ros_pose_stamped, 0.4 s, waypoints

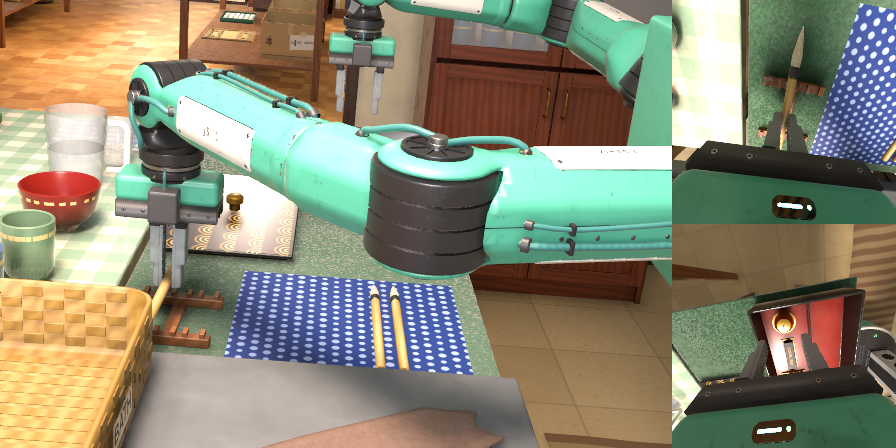R 495 -576 831, -1 1 -100, -100 0 1, 50. L 713 81 776, 1 0 -100, -100 3 -1, 10. Base. Camera 550 1092 1229, -2 -94 -35, -100 -1 8
right_pose: {position: {x: 0.4952, y: -0.5764, z: 0.8307}, orientation: {x: -0.709, y: 0.705, z: 0.004, w: 0.000}}
right_gripper: {position: 0.0496}
left_pose: {position: {x: 0.7129, y: 0.0810, z: 0.7761}, orientation: {x: -0.696, y: 0.718, z: -0.001, w: 0.002}}
left_gripper: {position: 0.0096}
base: {forward: 0.0000, left: 0.0000, turn_left: 0.000}

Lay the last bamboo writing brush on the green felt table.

right_pose: {position: {x: 0.4952, y: -0.5760, z: 0.8310}, orientation: {x: -0.709, y: 0.705, z: 0.004, w: 0.000}}
left_pose: {position: {x: 0.5539, y: 0.0715, z: 0.7814}, orientation: {x: -0.702, y: 0.712, z: -0.001, w: -0.003}}
left_gripper: {position: 0.0000}
